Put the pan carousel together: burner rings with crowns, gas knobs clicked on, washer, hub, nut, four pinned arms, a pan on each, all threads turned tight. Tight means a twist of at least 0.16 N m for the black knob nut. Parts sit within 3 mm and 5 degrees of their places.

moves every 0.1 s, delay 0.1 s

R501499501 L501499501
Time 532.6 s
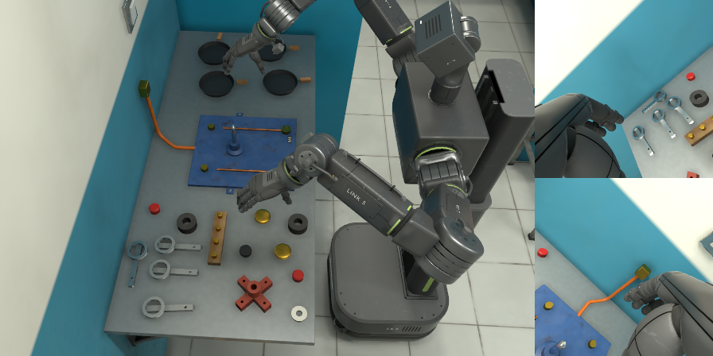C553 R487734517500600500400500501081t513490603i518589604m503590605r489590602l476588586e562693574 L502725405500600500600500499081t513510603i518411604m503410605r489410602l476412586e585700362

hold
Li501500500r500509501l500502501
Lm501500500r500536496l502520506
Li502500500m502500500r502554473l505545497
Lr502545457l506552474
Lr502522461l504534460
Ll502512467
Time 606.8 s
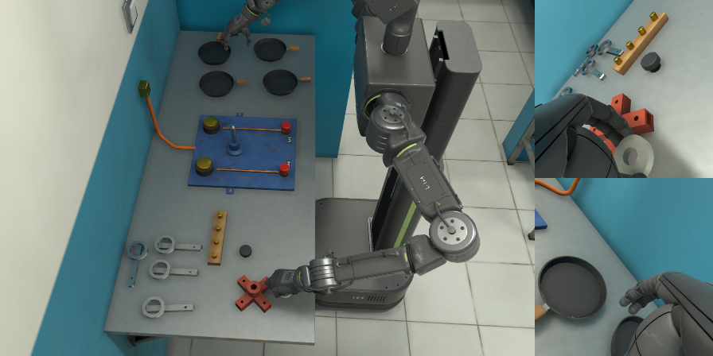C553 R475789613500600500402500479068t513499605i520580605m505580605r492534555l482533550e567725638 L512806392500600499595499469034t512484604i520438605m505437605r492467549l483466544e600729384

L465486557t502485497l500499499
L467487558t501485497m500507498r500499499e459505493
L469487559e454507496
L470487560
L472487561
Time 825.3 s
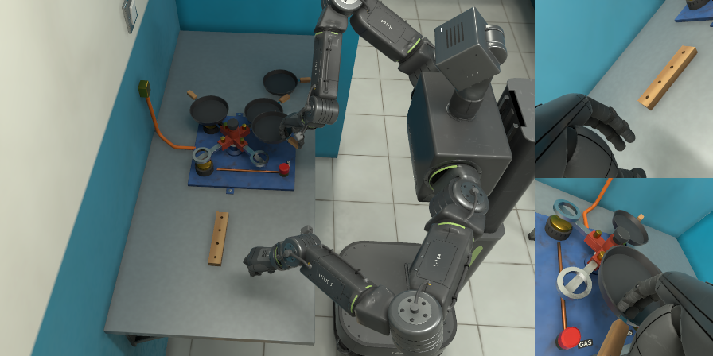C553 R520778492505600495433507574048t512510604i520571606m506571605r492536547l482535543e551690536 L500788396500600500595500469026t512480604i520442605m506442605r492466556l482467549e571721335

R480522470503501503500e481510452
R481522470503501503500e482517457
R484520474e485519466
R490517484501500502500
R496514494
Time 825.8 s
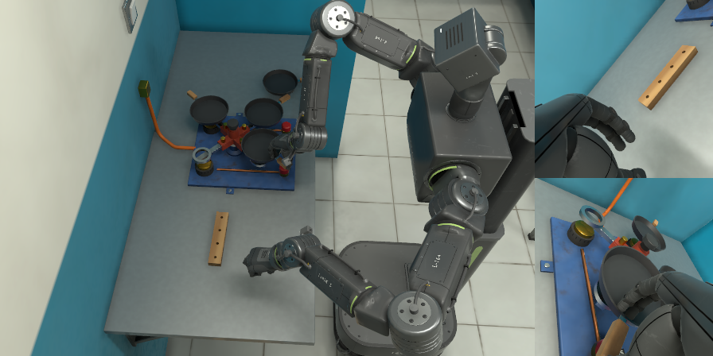C553 R512787479502600499434502575048t513510605i520571606m506570605r492536547l482535543e543694518 L500789395500600501595500469026t512480604i520442605m506442605r492466556l482467549e571721335

R500508499
hold
hold
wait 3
R501499502
hold
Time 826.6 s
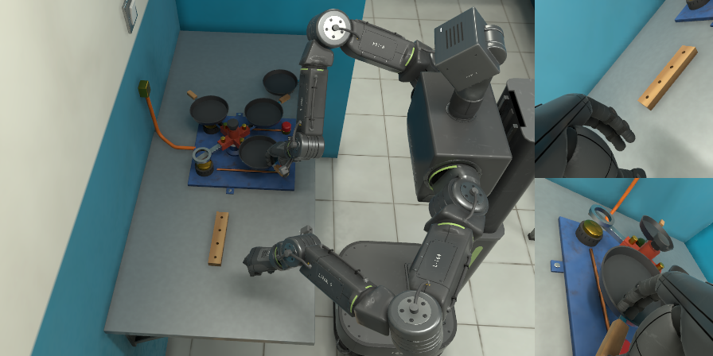C553 R511791477501600499434502575048t513510605i520571606m506570605r492536547l482535543e541697515 L500789395500600501595500469026t512480604i520442605m506442605r492466556l482467549e571721335

R501499502
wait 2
R501500501500499499500
R501501501
R501504501501499499500
R502507501
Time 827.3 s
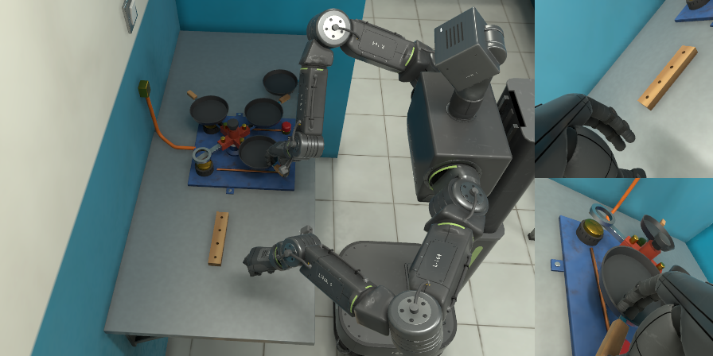C553 R511792478502600499433502574048t513510605i520571606m506570605r492536547l482535543e541697515 L500789395500600501595500469026t512480604i520442605m506442605r492466556l482467549e571721335

R502508501
R502508501
hold
hold
hold
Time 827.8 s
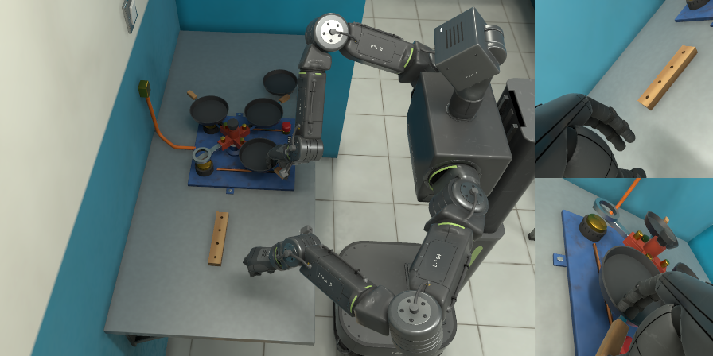C553 R511795478503600500433502574048t513510605i520571606m506570605r492536547l482535543e540700514 L500789395500600501595500469026t512480604i520442605m506442605r492466556l482467549e571721335

R501497501
R501496501500499500500
R505496505500497500500
R509497509500493500500
R515498515500490500500
R518498519500487500500
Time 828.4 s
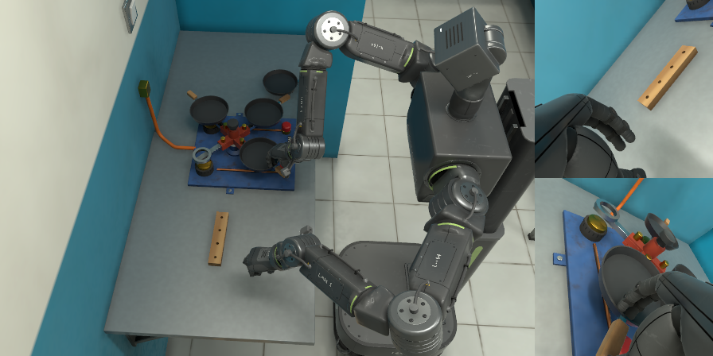C553 R512794479503600500430502571048t513510605i520571606m506570605r492536547l482535543e541699516 L500789395500600501595500469026t512480604i520442605m506442605r492466556l482467549e571721335

R521499525500484500500e508497533
R521499528500482500500e510499540
R522500532500480500500
R521499536500479500500e518500548
R519499539501478500500e525507561
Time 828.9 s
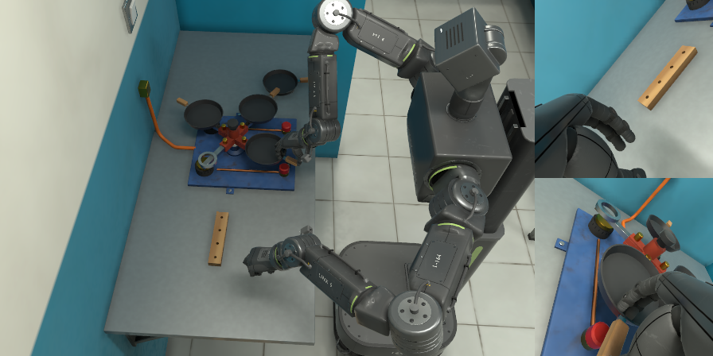C553 R520794489503600500414503551048t512510605i521570606m507570605r492536547l482535543e545697531 L500788395500600501595500469026t512480604i520442605m506442605r492466556l482467549e571721335

R518499542501477500500e535515572
R515500544500476501500e547523578
R512499546500476501500e563532582
R508499547500475501500e576541576
R505500548501475500500e584546565
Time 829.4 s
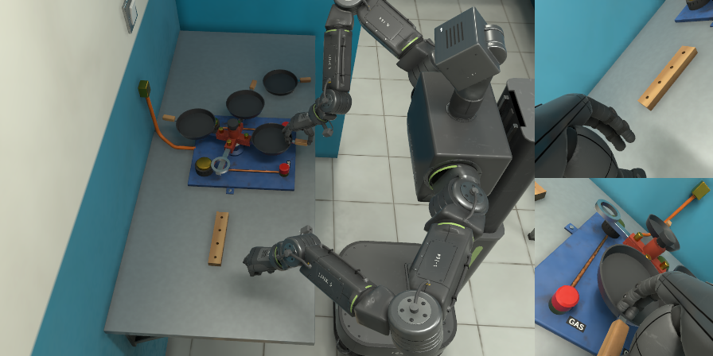C553 R527794508503600501401503517048t512510605i521570606m507570605r492536547l482535543e563704563 L500788396500600501595500469026t512480604i520442605m506442605r492466556l482467549e571721335

R501500549501475500500e584543549
R497500548500475501500e576538532
R493499546500475501500e562533520
R490499544500475501500t506538488m498479493e545527510
R487498542500476501500e528518506
